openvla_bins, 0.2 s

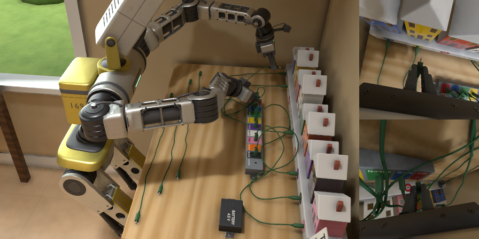R 289 -89 1565, 70 19 68, -52 -51 68, 11. L 374 -215 1616, 36 77 53, -14 60 -78, 11. Base. Camera 951, -2 -79 -61

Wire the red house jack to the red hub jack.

128 133 131 128 128 128 0 128 128 128 128 128 128 0 128 128 128
